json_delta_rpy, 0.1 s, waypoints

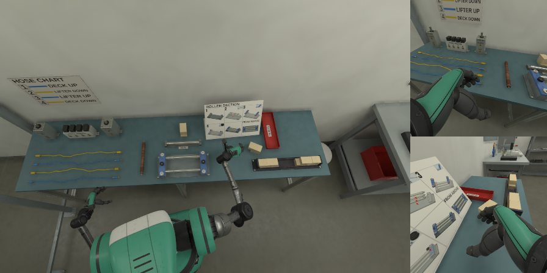R 486 -548 134, 62 -12 -78, -18 -98 0, 76, tips 15 1 124, 21 92 125, 4 92 125, -13 93 121, -27 92 108. L 352 310 190, 18 -59 -79, -95 -31 1, 76, tips 15 -1 125, 21 -92 126, 4 -93 125, -12 -93 122, -28 -94 107. Base. Camera 5 -203 1511, 40 -11 -91, -26 -97 1

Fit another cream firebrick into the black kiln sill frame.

{"right": {"position": {"x": -1.1, "y": -3.2, "z": -1.6}, "rotation": {"roll": 0.2, "pitch": 0.0, "yaw": 0.0}, "grip": 0.80, "thumb": {"thumb_x": 0.2, "thumb_y": -0.3, "thumb_z": -0.1}, "index": {"index_x": 0.0, "index_y": 0.2, "index_z": 0.0}, "middle": {"middle_x": 0.0, "middle_y": 0.1, "middle_z": 0.0}, "ring": {"ring_x": 0.0, "ring_y": 0.7, "ring_z": -0.1}, "little": {"little_x": -0.4, "little_y": 2.0, "little_z": -0.2}}, "left": {"position": {"x": -0.8, "y": -3.0, "z": 1.8}, "rotation": {"roll": -0.3, "pitch": -0.5, "yaw": 0.2}, "thumb": {"thumb_x": 0.1, "thumb_y": -0.4, "thumb_z": 0.2}, "index": {"index_x": 0.0, "index_y": 0.7, "index_z": 0.0}, "middle": {"middle_x": 0.0, "middle_y": 0.2, "middle_z": 0.0}, "ring": {"ring_x": 0.0, "ring_y": 0.4, "ring_z": 0.0}, "little": {"little_x": 0.0, "little_y": 0.1, "little_z": 0.2}}, "base": {"forward": 12.6, "left": 39.3, "turn_left": 0.0}}
